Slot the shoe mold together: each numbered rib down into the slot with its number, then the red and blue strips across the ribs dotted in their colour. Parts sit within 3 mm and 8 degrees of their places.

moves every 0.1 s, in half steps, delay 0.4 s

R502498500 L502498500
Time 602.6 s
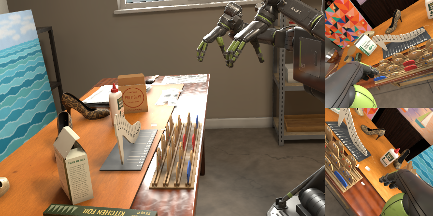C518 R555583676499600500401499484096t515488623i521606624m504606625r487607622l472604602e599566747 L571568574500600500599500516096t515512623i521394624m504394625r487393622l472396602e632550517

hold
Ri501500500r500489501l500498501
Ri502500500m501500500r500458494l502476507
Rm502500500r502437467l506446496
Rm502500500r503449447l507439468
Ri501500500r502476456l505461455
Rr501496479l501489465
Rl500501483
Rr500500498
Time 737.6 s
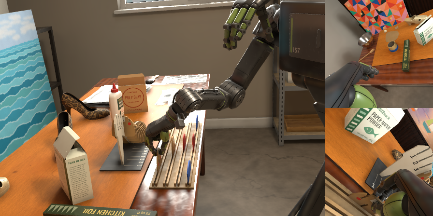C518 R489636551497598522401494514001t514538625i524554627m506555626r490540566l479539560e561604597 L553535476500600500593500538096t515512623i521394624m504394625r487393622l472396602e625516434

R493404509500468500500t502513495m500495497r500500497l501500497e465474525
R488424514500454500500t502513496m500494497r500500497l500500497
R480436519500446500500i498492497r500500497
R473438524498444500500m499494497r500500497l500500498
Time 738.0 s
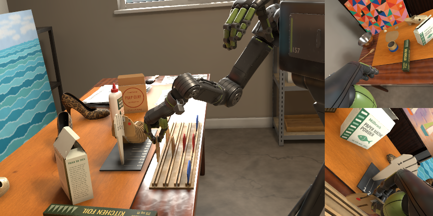C518 R489621550496598522401494510000t515539624i524553626m506555625r490540565l479539559e559602597 L553535476500600500593500538096t515512623i521394624m504394625r487393622l472396602e625516434

R467442526498444500500r500500497l501501498
R463446529500444500500
R461448529500444500500i499494497r500501497l500501498
R460452531498444500500
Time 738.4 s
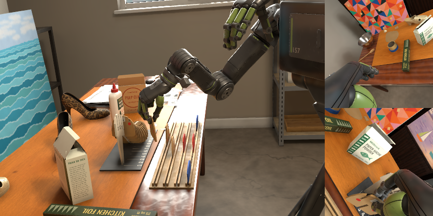C518 R485605553489597519403494476000t515540625i524553626m507555625r490540561l479539555e552597604 L553535476500600500593500537096t515512623i521394624m504394625r487393622l472396602e625516434

R458452532498444500500
R458452532498444500500r499501499l500501498
R458452532498444500500
R456458534498444500500
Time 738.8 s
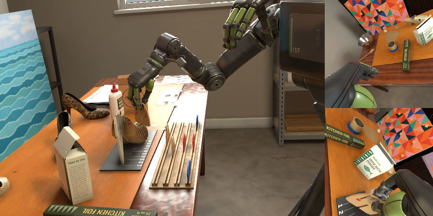C518 R477593559482598513422494438000t515540625i524553626m506555625r490540558l479541553e546590614 L553534476500600500593500538096t515512623i521394624m504394625r487393622l472396602e625516434

R452466534498444502500i498493498r500502499
R454480534500448502500
R469506524500462502500
R487528510500478502500
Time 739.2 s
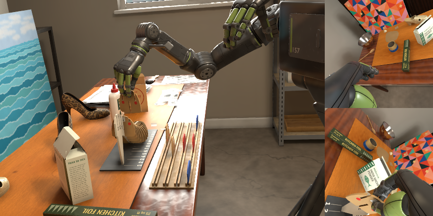C518 R467584565479598504453493412000t515540625i524553625m506555625r490541557l478542551e540579620 L552534476500600500593500538096t515512623i521394624m504394625r487393622l472396602e625516434

R497524504
R502508502500498500500
hold
hold
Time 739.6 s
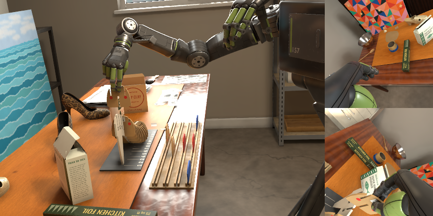C518 R458583571478598496484493401000t515540625i524554626m506555625r490543556l478542551e534567618 L552535476500600500593500538096t515512623i521394624m504394625r487393622l472396602e625516434

R500506500500506500500
R500516498500510498500
R502530498
R502538500
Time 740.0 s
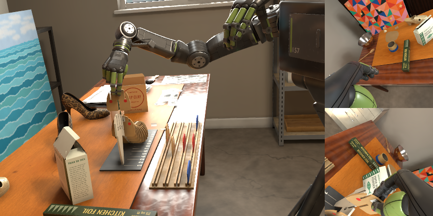C518 R458585571478598496487493401000t515540625i524554626m506555625r490543556l478542551e534568618 L553534476500600500593500538096t515512623i521394624m504394625r487393622l472396602e625516434

R502546502
R502546502
R502536502
R502522500
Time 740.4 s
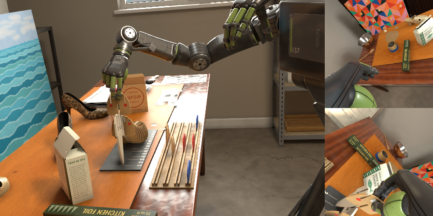C518 R457590570479598496482493402000t515540625i524553626m506555625r490543556l478542551e535570618 L552534476500600500593500538096t515512623i521394624m504394625r487393622l472396602e625516434

R502516500
R504514499
R504508499
R502502500
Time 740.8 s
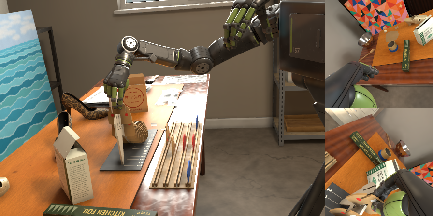C518 R457598571479598496483493402000t515540625i524553626m506555625r490543556l478542551e536574618 L553534476500600500593500538096t515512623i521394624m504394625r487393622l472396602e625516434

hold
hold
Rt501509497i499495498m500496498
Rt500503499i500498499m500499499
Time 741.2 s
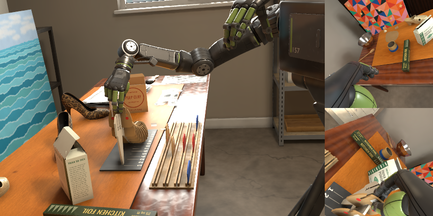C518 R458601571479598497482493402000t515540625i524553626m506555625r490543556l478542551e537575618 L552534476500600500593500538096t515512623i521394624m504394625r487393622l472396602e625516434

Rt500499500i500501500m500501500
Rt500497500i500503500m500503500
Rt500495500i500505500m500505500
R502498502t501494500i500509500m500506500r500498504l500499504
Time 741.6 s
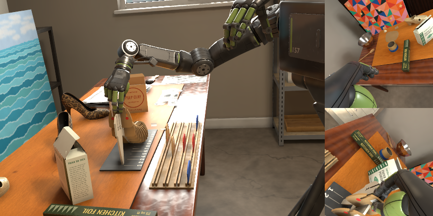C518 R457601571479598497482493402000t515539625i524553626m506555625r490543556l478542551e537575618 L552534476500600500593500538096t515512623i521394624m504394625r487393622l472396602e625516434

Ri500508499m500503500r500499504l500499503
Rt500498499i499506499r500498507l501498506
R502492500l500500503
R502470500504498499500t500501500r500500503l500500503
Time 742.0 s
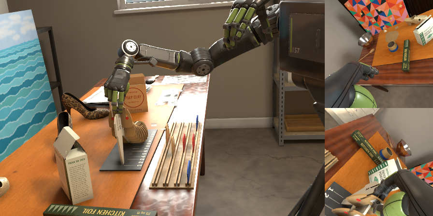C518 R458601571479598497483493402007t514535625i524557626m506559625r490543556l478542551e537575618 L553534476500600500593500538096t515512623i521394624m504394625r487393622l472396602e625516434

R500448502508496501500r500500502l500500502
R505458511510494501500i500498501r500500502
R509480521508496499500i500497501
R506496519504498499500r500500502l500500501
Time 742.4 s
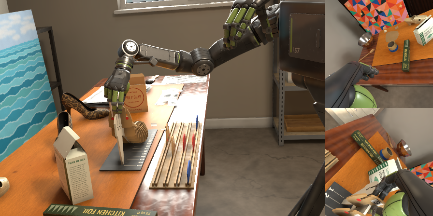C518 R458600571479598497483493402015t515533624i524564625m506561625r490541563l478540556e537575618 L553534476500600500593500538096t515512623i521394624m504394625r487393622l472396602e625516434

R503504508i500498500
R502514502
R502522500l501499501
R504528499
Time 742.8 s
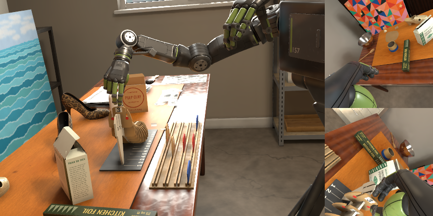C518 R458594574479598502486499401013t515533625i523562626m506561625r490541565l478540558e535571618 L553535476500600500593500538096t515512623i521394624m504394625r487393622l472396602e625516434

R504532499
R502530502
R502528502i501501500
R502518502
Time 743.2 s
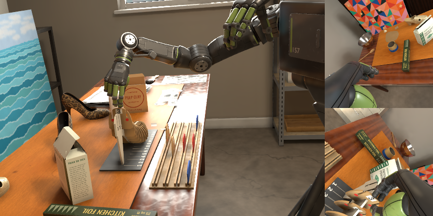C518 R458597574479598502486499401012t515533625i523560625m506561625r490541566l479539559e535572619 L553534476500600500593500538096t515512623i521394624m504394625r487393622l472396602e625516434

hold
hold
hold
R511490509502504500500i501502501
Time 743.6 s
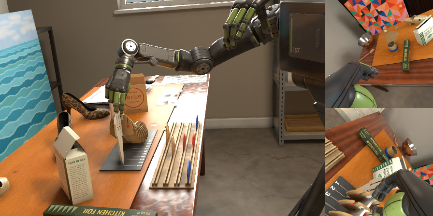C518 R458602574479598502486499401012t515533625i523559625m506561625r490541566l479539560e537574619 L553534476500600500593500538096t515512623i521394624m504394625r487393622l472396602e625516434

R520478518502512500500i500503501
R532488528500528500500i500501500
R545510535498544500500
R551526538498554502500i500499500
R551528536498556502500
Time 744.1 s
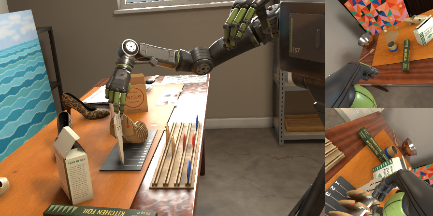C518 R459602574479598503485500401012t515533625i524560625m506561625r490541566l479539560e537575620 L552535476500600500593500538096t515512623i521394624m504394625r487393622l472396602e625516434

R549530536498554502500
R547530534500554500500
R547530534500554500500
R547528536498554502500
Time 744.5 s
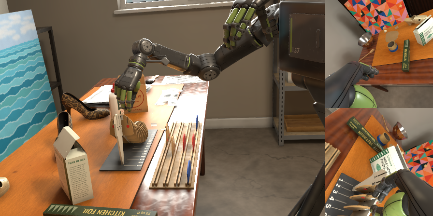C518 R467603581480598508457499410013t515533625i524561625m506561625r490541566l479539560e546585631 L553534476500600500593500537096t515512623i521394624m504394625r487393622l472396602e625516434

R547528538498554502500e551538506
R549530536500554500500
R549530534500554500500
R547530536500554500500
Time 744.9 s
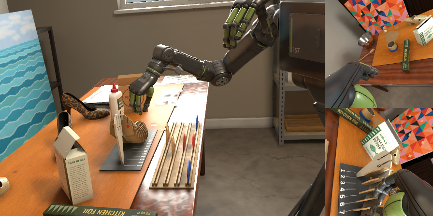C518 R477610589483597515425497434013t515533625i524561626m506561625r490541566l479539560e558594639 L552534476500600500593500538096t515512623i521394624m504394625r487393622l472396602e625516434

R545532537500554500500
R543532535500554502500
R536532528500544502500
R525530519500530500500
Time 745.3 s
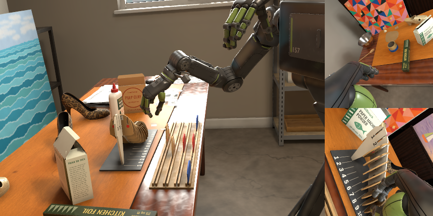C518 R488617598489597519405495470013t515533625i524561626m506561625r490541566l479539560e570602640 L553534476500600500593500538096t515512623i521394624m504394625r487393622l472396602e625516434

R513520510500516498500
hold
hold
hold
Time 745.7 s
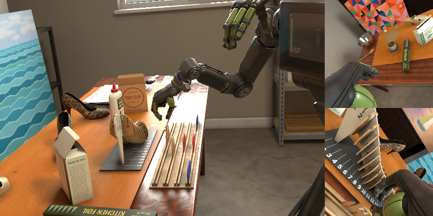C518 R496624605495598522400493507013t515533625i524561626m506561625r490541566l479539560e579608638 L553534476500600500593500538096t515512623i521394624m504394625r487393622l472396602e625516434

R502514500
R500528502
R500536502
R502536500500500502500t500506500i500494500m500495500
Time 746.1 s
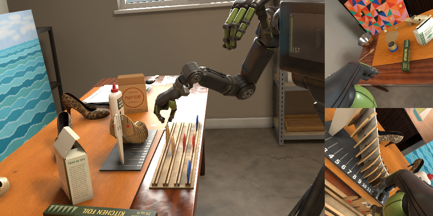C518 R498627607497598522401494514013t515533625i524561626m506561625r490541566l479539560e580609637 L552535476500600500593500538096t515512623i521394624m504394625r487393622l472396602e625516434

R502522500
Rt500506500i500494500m500495500
R502498500t500506500i500494500m500495500
Rt500501500i500497500m500495500
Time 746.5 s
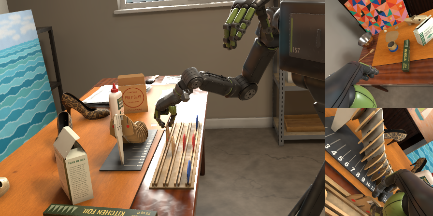C518 R498633607498598522401494514012t515533625i524561626m506561625r490541566l479539560e582609636 L553534476500600500593500537096t515512623i521394624m504394625r487393622l472396602e625516434

Rt500504499i499497499m500499500
Rt501509497i498496498m500499498r500500499l500500499
Rt501514495i498495497m500497497r500500497l500500497
R500494500500498500500t502515495i498493497m499495497l501500497
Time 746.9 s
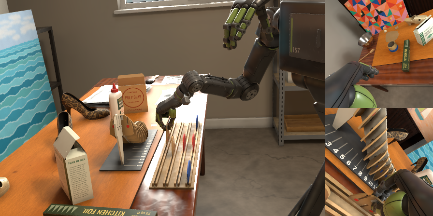C518 R498635607497598522401494514001t515538625i525554627m506555626r490541566l479539560e584610636 L553534476500600500593500538096t515512623i521394624m504394625r487393622l472396602e625516434

R500470498500492500500t502513495r500500497
R495442495500484500500r500500497l501501497
R481426480500466500500t501512496
R465422464500452500500r500500497
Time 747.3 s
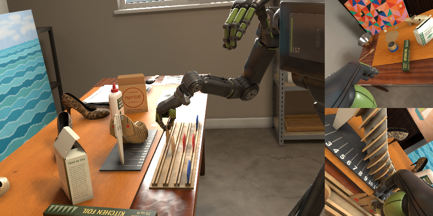C518 R498635607497598522401494514000t515540625i524554626m507555625r490541565l479539558e584610636 L552534476500600500593500538096t515512623i521394624m504394625r487393622l472396602e625516434

R456426455500446500500r500500497l500500498
R451432450500444500500
R451434450498444500500r500501497l500500498
R451432448498444500500
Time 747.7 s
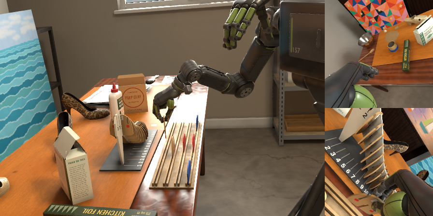C518 R495623603493597521400494495000t515540624i524554626m506555625r490541561l479540555e579607639 L553534476500600500593500538096t515512623i521394624m504394625r487393622l472396602e625516434

R451432450498444500500
R451432448498444500500r499501498l500501499
R451432450496444501500
R451432448496444501500
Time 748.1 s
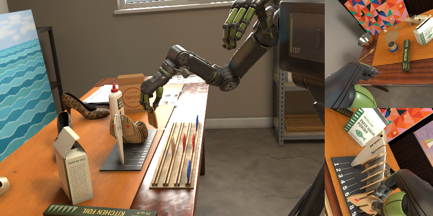C518 R484609592486597517411495455000t514540625i524554626m506555625r490541558l479540552e565599639 L552535476500600500593500538096t515512623i521394624m504394625r487393622l472396602e625516434

R451432448498444502500
R451434450498444502500r500501499l500501500
R449438450498446502500
R452446452498450502500
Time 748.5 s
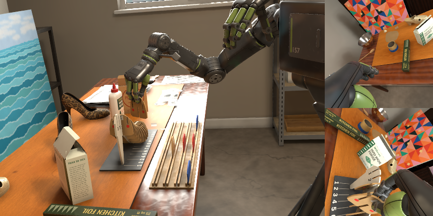C518 R472595581481598508437494423000t514540625i524554626m506555625r490542556l479541551e550588634 L552534476500600500593500538096t515512623i521394624m504394625r487393622l472396602e625516434

R467478464498464502500
R483510480500480502500
R495518493500490500500
hold
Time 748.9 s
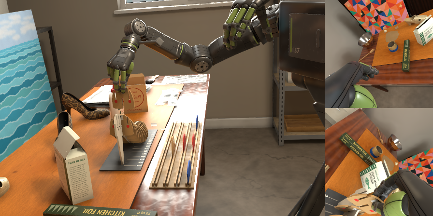C518 R461581569479598499473493404000t514540625i524554626m506555625r490543556l478542551e537573622 L552534476500600500593500538096t515512623i521394624m504394625r487393622l472396602e625516434

hold
R502498502
hold
R502498500500502502500
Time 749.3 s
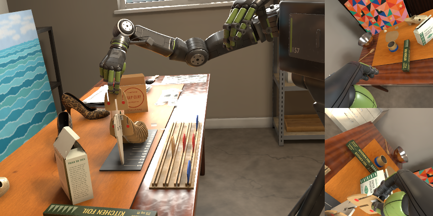C518 R457582565479598495488493401000t514540625i524554626m506555625r490543556l478542551e532564614 L552535476500600500593500538096t515512623i521394624m504394625r487393622l472396602e625516434

R502506502500506502500
R504514503502510504500
R504520501
R502528502
R502530502498502500500
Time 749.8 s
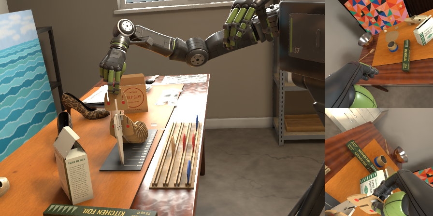C518 R457582565479598495487493401000t514540625i524554626m506555625r490543556l478542551e532564614 L552534476500600500593500538096t515512623i521394624m504394625r487393622l472396602e625516434

R502530500
R502532502500500500500
R502534502
R502532500
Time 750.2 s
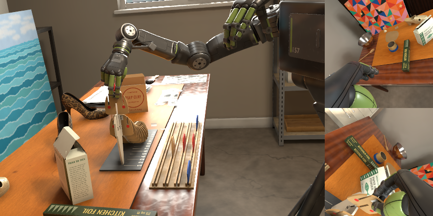C518 R457587565477597498483493402000t514540625i524554626m506555625r490543556l478542551e534568615 L553534476500600500593500538096t515512623i521394624m504394625r487393622l472396602e625516434

R502530500
R502528502
R504526501
R504518501
